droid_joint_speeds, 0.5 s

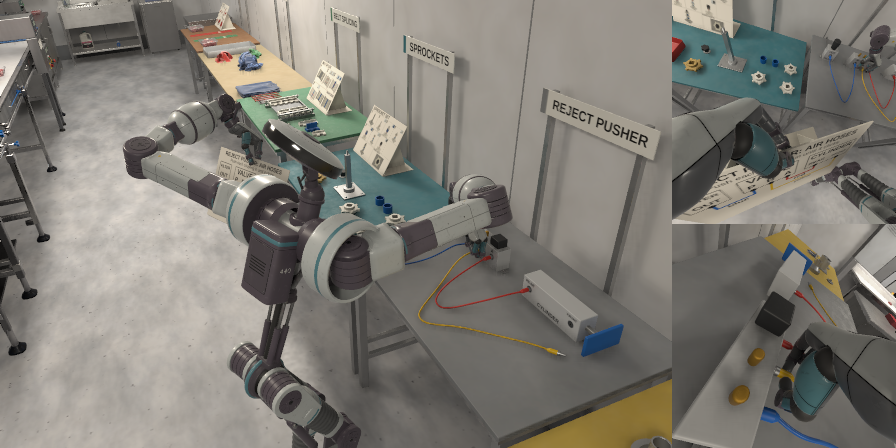R joints 116 18 -116 73 -82 100 -12, 774 -122 38, 0 9 -100, -46 -88 -8, 0, tips 24 42 132, 27 70 135, 9 55 79. L joints 83 119 -58 100 134 -90 6, 321 643 361, -42 -57 -71, -86 1 50, 0, tips 26 -48 153, 30 -65 155, 5 -64 153. Torso joints 486. Base. Camera -732 -1092 1240, 55 66 -51, 74 -67 -6

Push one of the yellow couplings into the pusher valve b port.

[-0.02, -0.03, 0.00, -0.12, -0.01, 0.01, -0.08, 1.00, -0.005, 0.001, -0.002, 0.000, 0.000, 0.000, 0.000, 0.000, 0.000, 0.00, 0.00, 0.00, 0.00, 0.00, 0.00, 0.00, 1.00, -0.002, 0.000, 0.000, -0.001, 0.005, -0.004, 0.000, 0.000, 0.000, 0.000, 0.000, 0.000, 0.000]
